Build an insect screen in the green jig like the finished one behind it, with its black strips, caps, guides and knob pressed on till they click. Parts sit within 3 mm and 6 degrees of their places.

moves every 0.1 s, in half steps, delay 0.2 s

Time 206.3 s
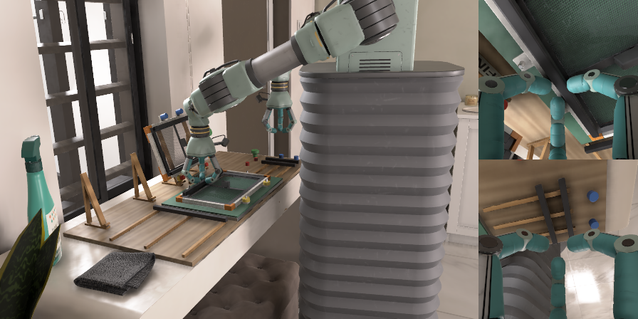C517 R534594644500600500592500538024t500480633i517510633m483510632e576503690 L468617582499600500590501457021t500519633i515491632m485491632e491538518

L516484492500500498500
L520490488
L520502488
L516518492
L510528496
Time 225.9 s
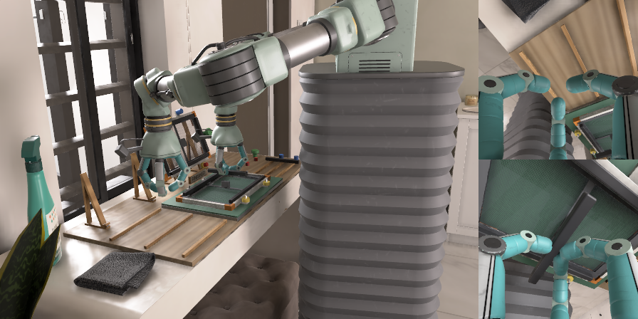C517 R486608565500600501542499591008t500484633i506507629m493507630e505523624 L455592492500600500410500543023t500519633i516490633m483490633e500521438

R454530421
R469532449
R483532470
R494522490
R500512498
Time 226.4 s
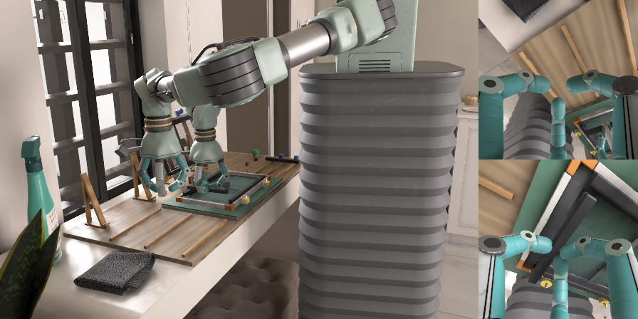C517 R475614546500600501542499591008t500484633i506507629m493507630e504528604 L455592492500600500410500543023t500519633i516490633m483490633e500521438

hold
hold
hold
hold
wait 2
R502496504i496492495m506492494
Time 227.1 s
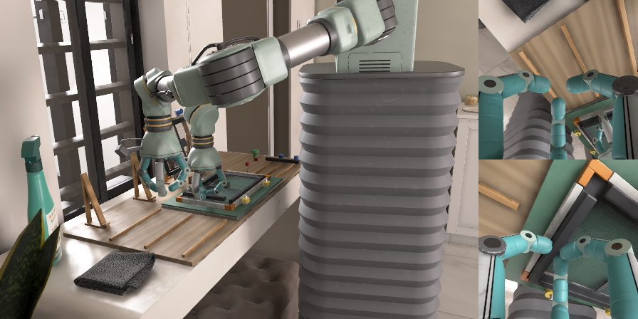C517 R474616545500600501542499591008t500484633i506507629m493507630e504530603 L455592492500600500410500543023t500519633i516490633m483490633e500521438

hold
hold
Ri495493495m506493494
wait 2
R502500500
R502504500500500502500
R502508500
R504508502
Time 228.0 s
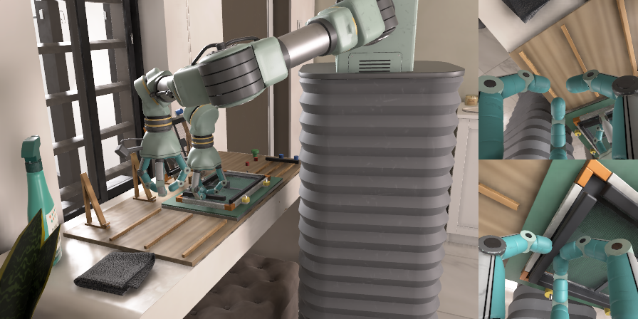C517 R474616546500600501542499591008t500484633i506507629m494507630e504530603 L455592492500600500410500543023t500519633i516490633m483490633e500521438

hold
hold
hold
R502498502
hold
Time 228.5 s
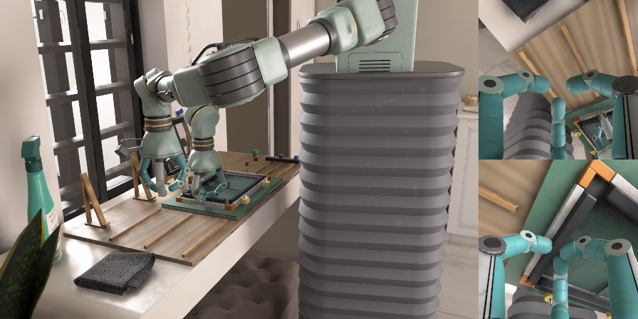C517 R474618546499600501542499591008t500484633i506507629m494507630e504531603 L455592492500600500410500543023t500519633i516490633m483490633e500521438

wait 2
Rt500509495i496495496m505494495
Rt500504497i501498499m499497499
Rt500499499i508501502m493501502
Rt500497500i510503503m490502503
Ri510502504m490502503
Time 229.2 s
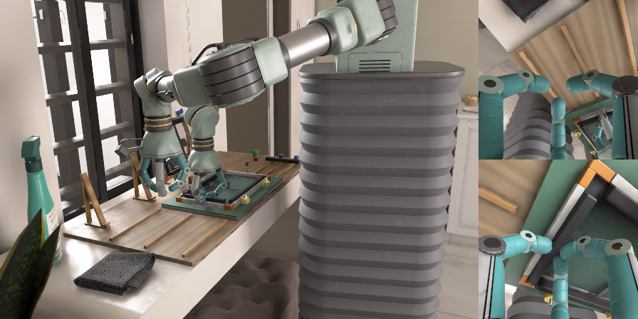C517 R474618546499600501542499591009t500483632i507508629m493508630e504531603 L455592492500600500410500543023t500519633i516490633m483490633e500521438

R504496502i507501503m492502502
Ri502500501m498501501
hold
R502494502
R502488502m501500499
R502484498
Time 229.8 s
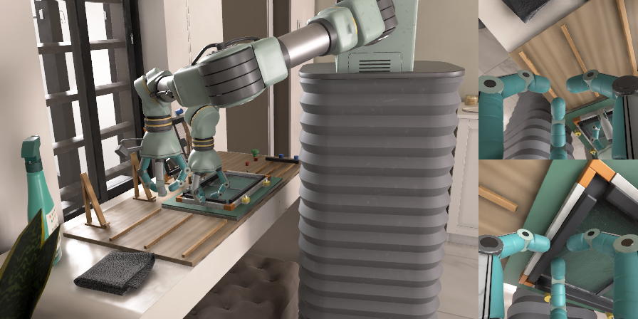C517 R474618546499600501542500591023t500480633i517510633m483510633e504531603 L455592492500600500410500543023t500519633i516490633m483490633e500521438

R500482494
R498486488
R494490484498500498500
R494502484
R496516488i499498499
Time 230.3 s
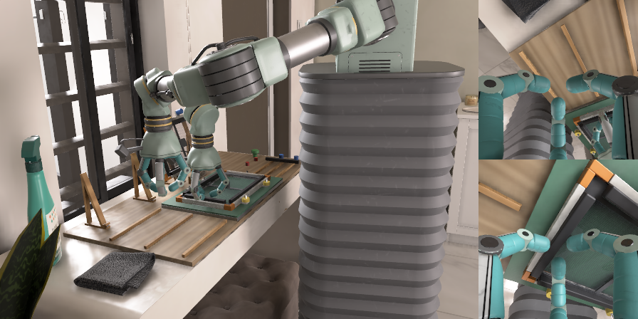C517 R474616545499600501542499591023t500480633i517510633m484510632e504529603 L455592492500600500410500543023t500519633i516490633m483490633e500521438

R500528492
R500532496i499495499
R500532496m498499503
Ri500491499m497499506
R500518496i500490499m496499508
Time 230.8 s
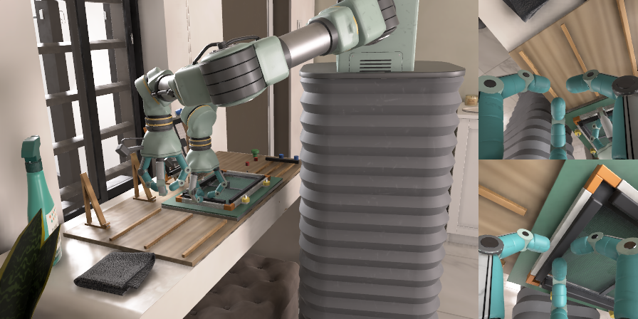C517 R473618543500600500543499590024t500480633i516516633m486510628e505531599 L456592493500600500410500543023t500519633i516490633m483490633e500521439

R498506496i499489498m495499509
R498494496i498490498m494500510
R498486496i498489498m493500511 L500498500
R500482494m492500510
R500482494i498488496
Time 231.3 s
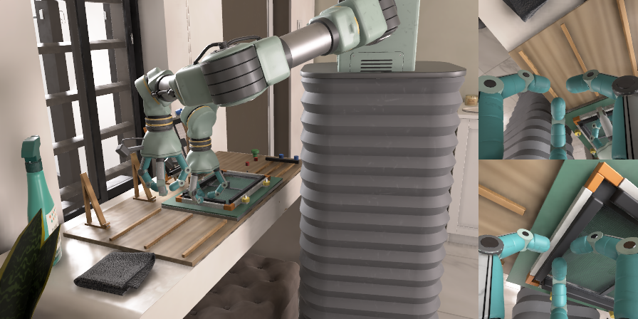C517 R473617543501600500543499590023t500480633i516515634m486509630e504530600 L456592493500600500410500543023t500519633i516490633m483490633e499521439

R502484494m492501506
Ri498487495
Ri500498499m497501500
Ri501504502m502500497
Ri502506502m504500495
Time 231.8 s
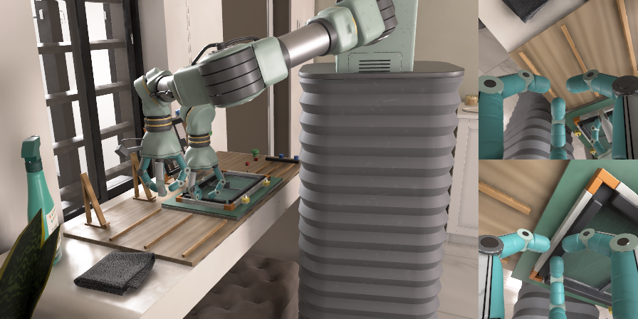C517 R472615542500600500542500591023t500480633i515503631m479509639e503529600 L455592492500600500410500543023t500519633i516490633m483490633e500521438

Rm504500496
Rm503500497
hold
R506490504t500499500i501501500m499501499
R510476512m499501500
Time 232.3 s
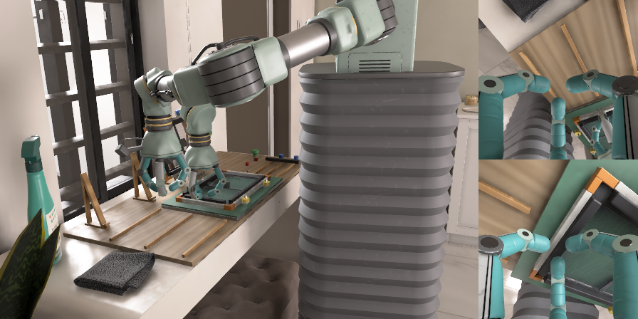C517 R472615543500600500542500591022t500480633i517509633m483509633e504529600 L456592493500600500410500543023t500519633i516490633m483490633e500521438

R521466532i501501500
R535462557
R554466589
R568470615
R581476632
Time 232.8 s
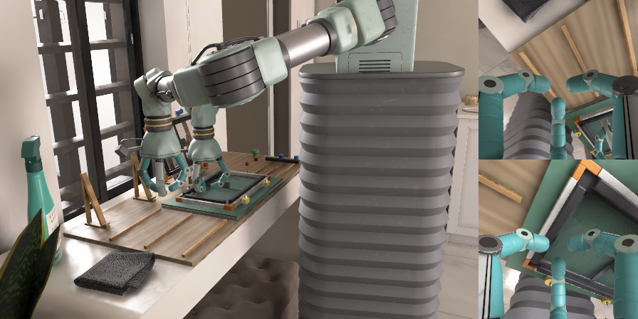C517 R477609550500600500542500591025t500480633i518510633m483510633e503524611 L456592492500600500410500543023t500519633i516490633m483490633e500521438

R587480642
R591486646
R593490648
R593494648
R593496648
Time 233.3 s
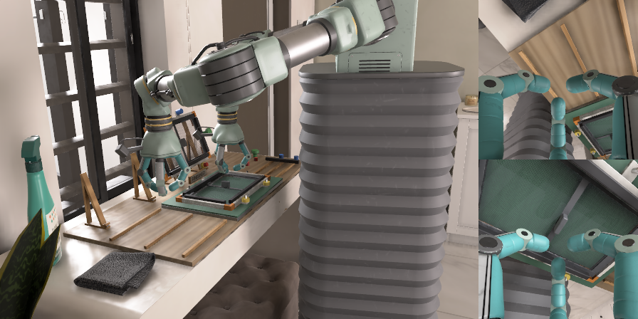C517 R494606578499600500542500591025t500480633i518510633m483510633e511519641 L456592493500600500410500543023t500519633i516490633m483490633e500521438

R591500648
R593502648
R591506648
R591510648
R591516648
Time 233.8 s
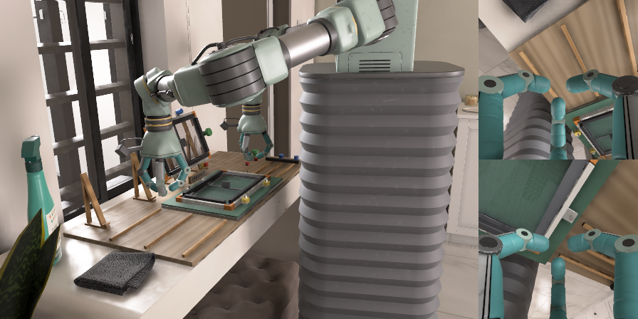C517 R510606606500600500542500591025t500480633i518510633m483510633e527516664 L456592493500600500410500543023t500519633i516490633m483490633e500521438

R591520646
R589526640
R585534632500502500500
R570542611
R552548581
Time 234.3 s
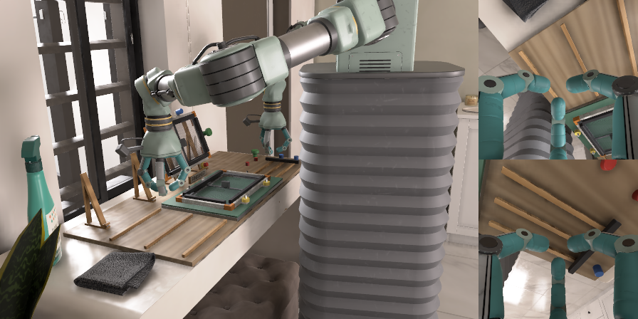C517 R530611639500600500542500591025t500480633i518510633m483510633e563512686 L456592493500600500410500543023t500519633i516490633m483490633e500521438

R531540549
R516526524
hold
hold
hold
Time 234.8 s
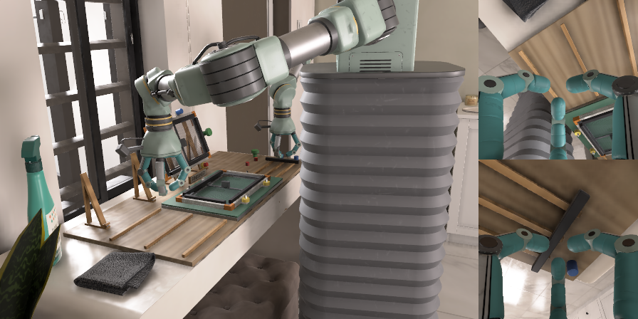C517 R537618650500600499543500590025t500480633i518510633m483510633e573513688 L456592493500600500410500543023t500519633i516490633m483490633e500521439

hold
hold
R500498498
R500498496
hold
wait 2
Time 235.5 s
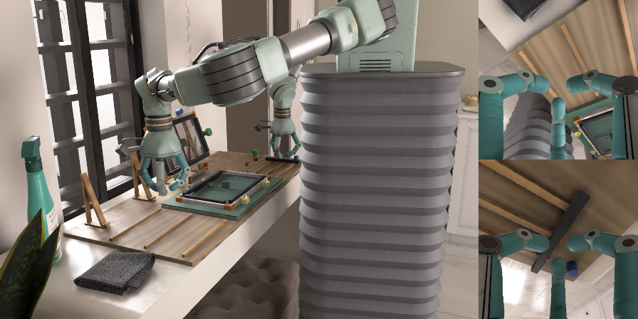C517 R537619650500600500543500590025t500480633i518510633m483510633e573513688 L456592493500600500410500543023t500519633i516490633m483490633e500521439

hold
R502504498
R502512498
R502518498
R502520500
R502516500
R502510500
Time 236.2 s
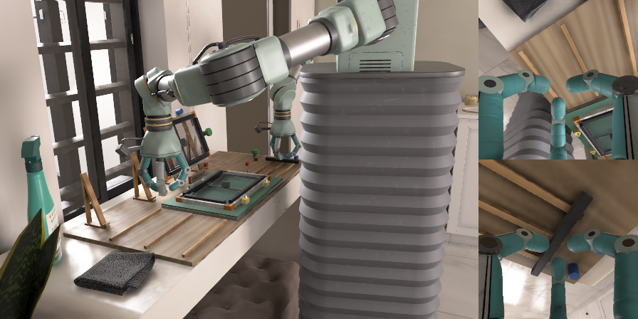C517 R537620649500600500543500590025t500480633i518510633m483510633e572514688 L456592493500600500410500543023t500519633i516490633m483490633e500521439

hold
hold
hold
R502498498t500505500i496498500m504498500
Rm504497500
Rt500505500i496497500m504497500
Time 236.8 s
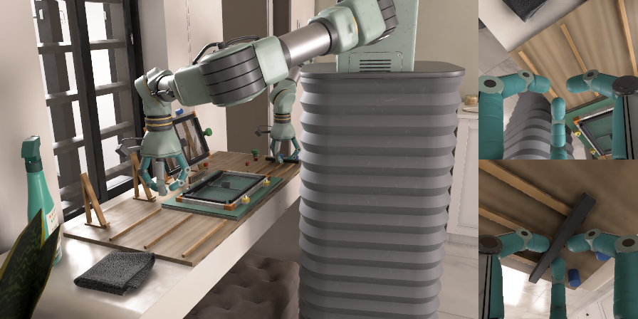C517 R537623649500600500543500590024t500480633i518510633m483510633e571515688 L456592493500600500410500543023t500519633i516490633m483490633e500521439

Rt500499500i500499500m505497500
Rt500501499i497498498m503498498
Rt500506496i492495494m507496494
Rt500510493i488493491m510494491
Rm509493492
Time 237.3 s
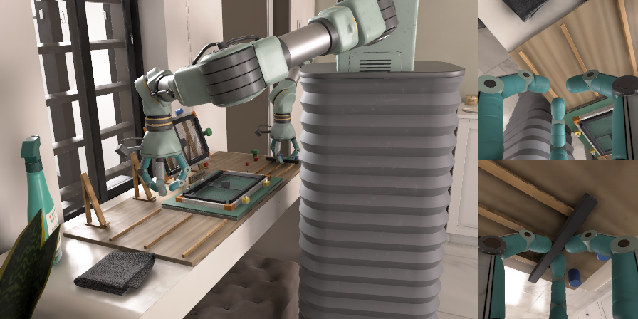C517 R537623649500600500543500590016t500483633i514508632m488508633e571515688 L456592493500600500410500543023t500519633i516490633m483490633e500521439

R502496498t500510494i493493495m507492494
R502484498i497492498m504492497
R500472496i499492498m502492497
R494456488i499492498
R483448472
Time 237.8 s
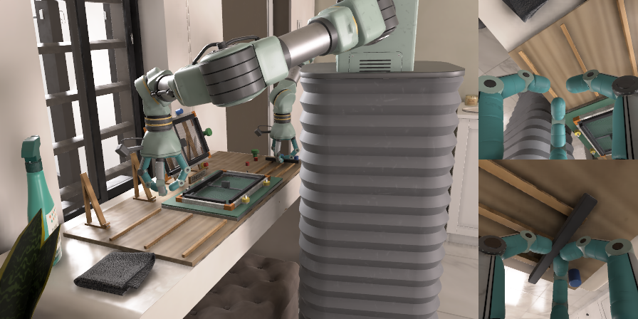C517 R537622649500600500543500590008t500484633i506508629m493507630e572515688 L456592493500600500410500543023t500519633i516490633m483490633e500521439

R465446451
R448450427i500491498m501491497
R430458405
R418466390
R407478376t500511492i501491498m500491497
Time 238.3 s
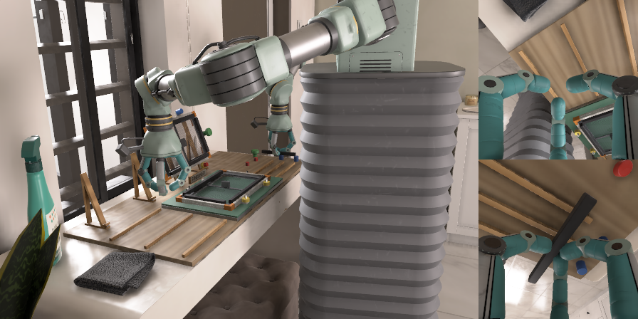C517 R531613641500600500543500590008t500483633i506507629m493507630e564513686 L456592493500600500410500543023t500519633i516490633m483490633e500521439

R405488370
R407498372
R415508380t500512491i502491498m499491497
R428516397
R442524417
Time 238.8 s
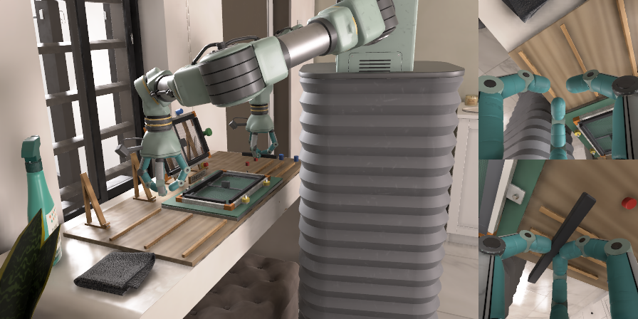C517 R513609619500600500543500590008t500483633i507507630m493507630e541518675 L455592493500600500410500543023t500519633i516490633m483490633e500521439

R461530445i503491499
R477532468
R492524486
Rt500511494i494494494m506494494
hold
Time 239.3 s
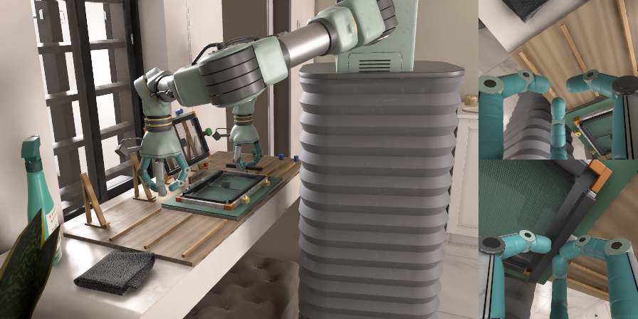C517 R501615602500600500543500590008t500483633i507506630m493506630e526525660 L456592493500600500410500543023t500519633i516490633m483490633e500521438

hold
hold
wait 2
R502498504
hold
Ri496493495
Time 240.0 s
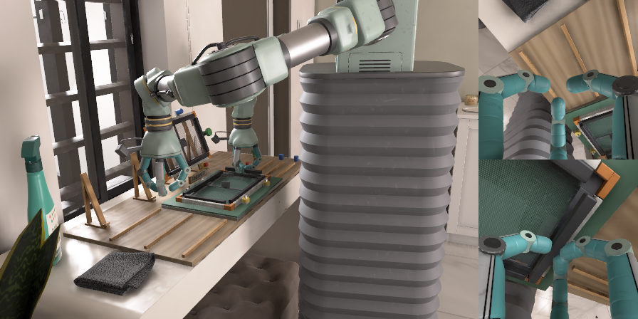C517 R501617602500600500543500590008t500483633i506507629m493507630e526526660 L456592493500600500410500543023t500519633i516490633m483490633e500521438

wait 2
R502500502
R500504502502500502500
R500506502
R500508502
R502504500
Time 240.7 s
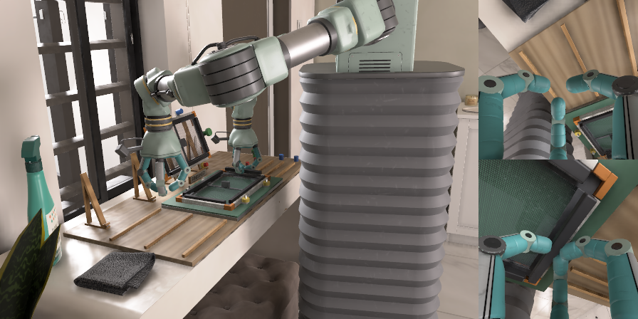C517 R501617602499600500543500590008t500483633i506507629m493507630e527526660 L456592493500600500410500543023t500519633i516490633m483490633e500521438

hold
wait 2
Rt500505497i498496498m502496498
R502496502t500500499i499500500m501500500
Rt500498500i501501500m499501500
Rt500497500i503501500m497501500
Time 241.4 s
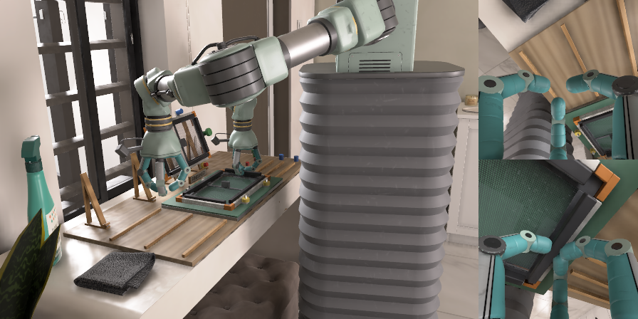C517 R501618602499600501543500590008t500483633i506507629m493507630e526526659 L456592493500600500410500543023t500519633i516490633m483490633e500521438

Rt500497500i503502500m497502500
hold
Rt500501500i505501501m496501501
Ri505500502m495501502
R502496500i505500502m495500502
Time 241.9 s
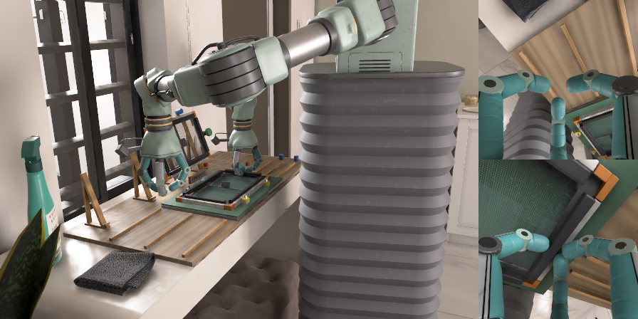C517 R501618602499600501543500590016t500479633i509509630m490509630e527526659 L456592493500600500410500543023t500519633i516490633m483490633e500521438

R502490500i504500502
R502486498m498500501
R500484494
R498486488m499500500
R494490482m499500500
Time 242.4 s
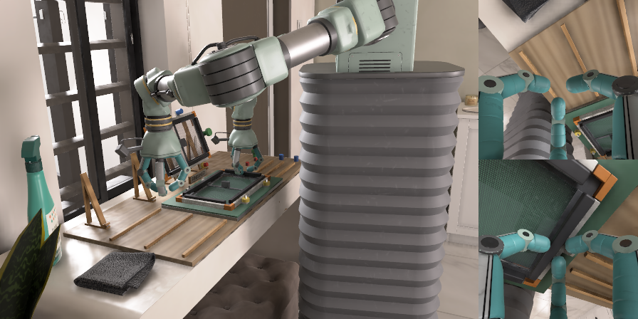C517 R501617602499600501543500590021t500481633i516509632m485509632e526525660 L456592493500600500410500543023t500519633i516490633m483490633e500521438

R494500482498500498500
R496514488
R500524494
R502526500
R504526500
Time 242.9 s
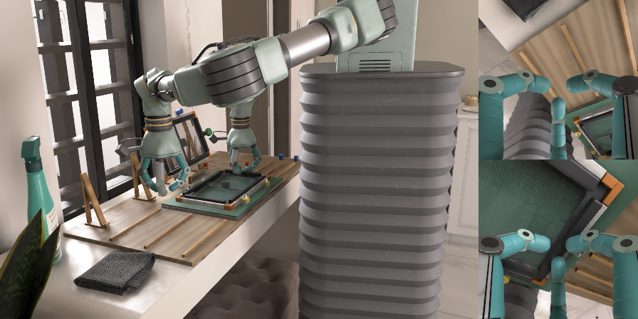C517 R499616599500600500543500590021t500481633i516509631m484509632e525526657 L456592493500600500410500543023t500519633i516490633m483490633e500521438

R504522502i502501503m498501503
R504514504500500500500i503502505m497502505
R504506504i503503506m497503506
R504498504i504503506
R506490504i505504506m496503506
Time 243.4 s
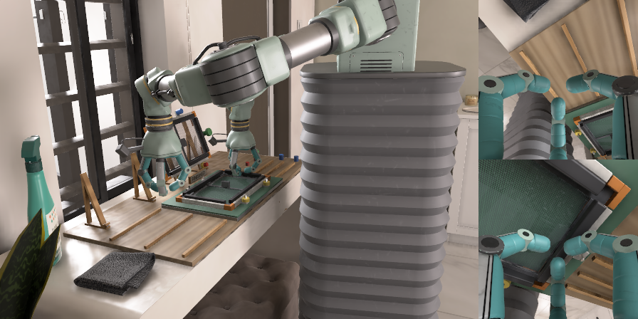C517 R499618599500600500543500590019t500481633i514508629m485508629e524527657 L456592492500600500410500543023t500519633i516490633m483490633e499521439

R506486504i505504506m496503506
R506484504i505503505m495503505
R504486504i504502503
R504490502i501500500m499501500
Ri498499497m502499497
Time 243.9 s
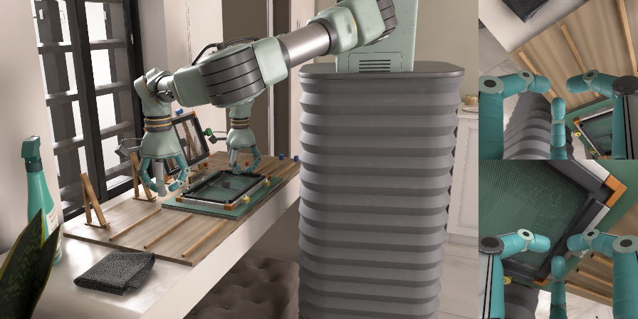C517 R499615599500600500543500590025t500481633i519511636m482511636e524525658 L455592493500600500410500543023t500519633i516490633m483490633e500521438

Ri497498497
hold
Ri499499499m501499499
hold
R502502500
R502508500
R502520500
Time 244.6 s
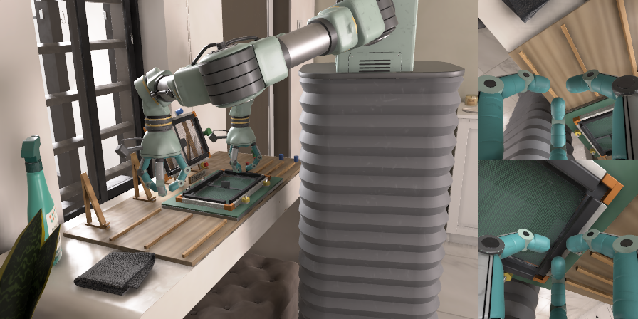C517 R499615599500600500543500590022t500481633i517510633m483510633e524525658 L456592493500600500410500543023t500519633i516490633m483490633e500521438

R502528502
R502530502
R504532502
R504532502
R506528502i502501504m498502504
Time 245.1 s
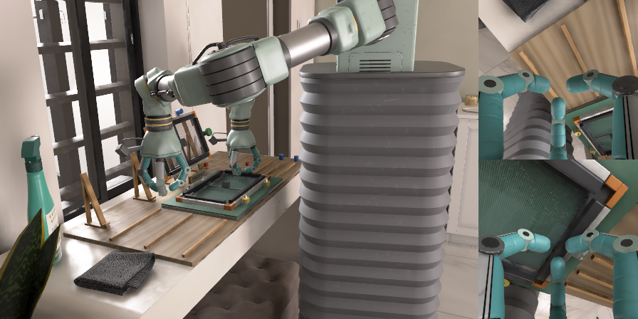C517 R499617599500600500543500590020t500481633i515509630m485508630e525527657 L456592493500600500410500543023t500519633i516490633m483490633e500521438

R506516502i503501506m496503506
R508502502m495504507
R506492502i505502508m494505508
R506486502i506503508m493505508
R506484502i506503507m493505507
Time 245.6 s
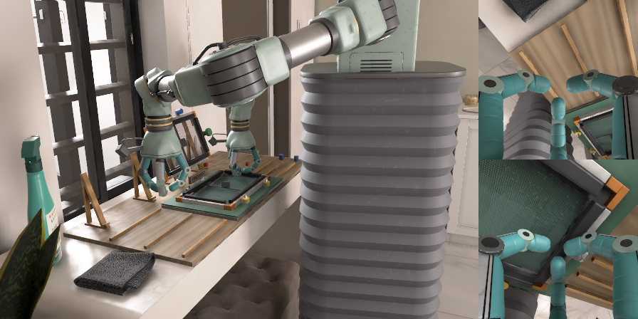C517 R499618599499600500543500590017t500481633i514508629m487507629e524527657 L456592493500600500410500543023t500519633i516490633m483490633e499521439

R506484502i506503505m494504505
hold
Ri501501500m499500500
Ri498499497m503497497
Ri497498496m503497496
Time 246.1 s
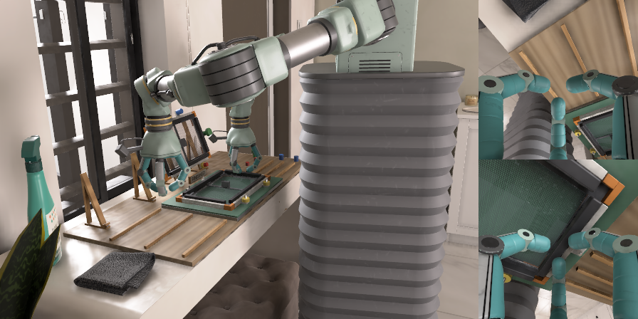C517 R499615599500600500543500590028t500481633i520511637m480513637e525525658 L456592493500600500410500543023t500519633i516490633m483490633e500521438

Rm503498497
hold
R502500502
R502504502
R502514502
R502524500
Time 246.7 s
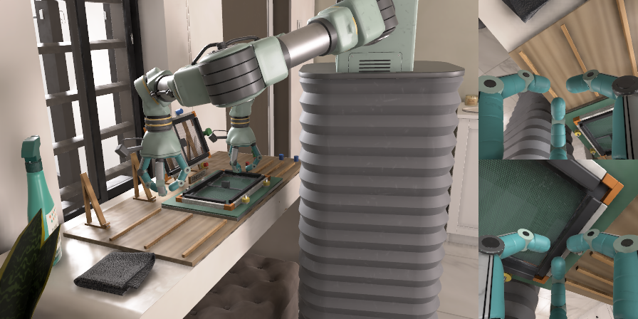C517 R499615599500600500543500590023t500481633i517510633m483510633e525525658 L456592493500600500410500543023t500519633i516490633m483490633e500521438

R502532500
R504534500
R504536502
R506534502i502502504
R506524506i504503507m496504507
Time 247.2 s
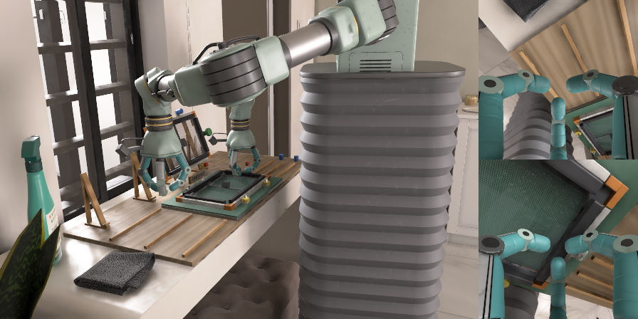C517 R499618599499600500543500590018t500481633i514507628m486507628e525527657 L456592492500600500410500543023t500519633i516490633m483490633e500521439

R508508506i506505509m493505509
R508496506i507506510m492506510
R508488506i508506510m491507510
R508484506i509507509m490507509
R506484504i509506507m491506507
